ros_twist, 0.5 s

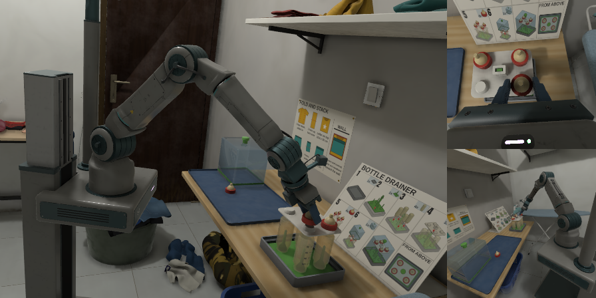R 687 -174 199, 52 25 -82, 43 -90 -1, 45. Base. Camera 421 -1071 625, 0 96 -29, 99 4 12

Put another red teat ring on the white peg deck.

twist: {linear: {x: 0.004, y: 0.003, z: -0.041}, angular: {x: 0.00, y: 0.00, z: 0.00}}
gripper: {position: 0.035}
cmd_vel: {linear: {x: 0.000, y: 0.000}, angular: {z: 0.000}}
